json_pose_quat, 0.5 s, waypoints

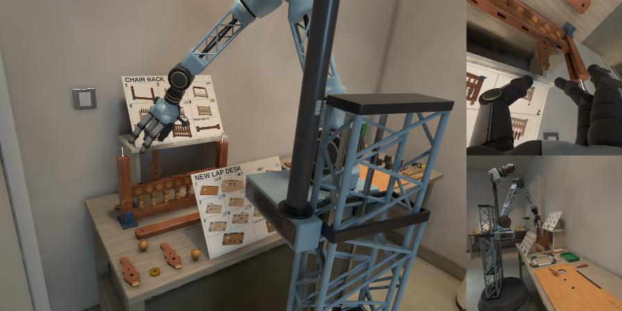R 550 447 1081, 33 29 -90, -61 79 3, 42, tips 0 -34 176, 30 91 178, 0 31 178, -30 90 178. Base. Camera -628 640 1469, 85 -38 -35, -39 -92 6
{"arm": {"position": [0.550, 0.447, 1.081], "rotation": [0.207, -0.310, 0.924, 0.088], "gripper": 0.042, "thumb": [0.000, -0.034, 0.176], "index": [0.030, 0.091, 0.178], "middle": [0.000, 0.031, 0.178], "ring": [-0.030, 0.090, 0.178]}, "base": [0.000, 0.000, 0.000]}

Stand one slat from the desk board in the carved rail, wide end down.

{"arm": {"position": [0.548, 0.447, 1.070], "rotation": [0.158, -0.540, 0.827, 0.006], "gripper": 0.041}}
